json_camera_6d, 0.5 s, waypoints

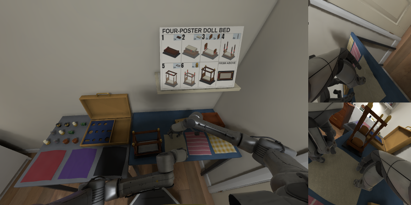R 158 260 802, -1 71 70, -100 1 -3, 28, tips 15 28 134, 26 73 135, 7 73 135, -11 43 71. L 160 347 717, 0 19 98, -100 2 -1, 15, tips 15 -29 134, 17 -72 135, 7 -47 80, -10 -44 71. Base. Head -4 45. Camera 784, 0 -71 -71
{"right": {"position": [0.158, 0.260, 0.802], "rotation": [0.025, 0.705, -0.709, -1.000, 0.009, -0.027], "gripper": 0.028, "thumb": [0.015, 0.028, 0.134], "index": [0.026, 0.073, 0.135], "middle": [0.007, 0.073, 0.135], "ring": [-0.011, 0.043, 0.071]}, "left": {"position": [0.160, 0.347, 0.717], "rotation": [0.025, 0.981, -0.192, -1.000, 0.024, -0.007], "gripper": 0.015, "thumb": [0.015, -0.029, 0.134], "index": [0.017, -0.072, 0.135], "middle": [0.007, -0.047, 0.080], "ring": [-0.010, -0.044, 0.071]}, "base": [0.000, 0.000, 0.000], "head": [-0.069, 0.785]}

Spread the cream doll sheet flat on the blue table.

{"right": {"position": [0.159, 0.269, 0.811], "rotation": [0.017, 0.705, -0.709, -1.000, -0.003, -0.027], "gripper": 0.028, "thumb": [0.015, 0.028, 0.135], "index": [0.026, 0.073, 0.135], "middle": [0.007, 0.073, 0.135], "ring": [-0.011, 0.043, 0.071]}, "left": {"position": [0.159, 0.356, 0.728], "rotation": [0.034, 0.981, -0.189, -0.999, 0.040, 0.024], "gripper": 0.014, "thumb": [0.015, -0.028, 0.134], "index": [0.016, -0.072, 0.135], "middle": [0.007, -0.047, 0.081], "ring": [-0.011, -0.043, 0.071]}, "base": [0.000, 0.000, 0.000], "head": [-0.069, 0.784]}
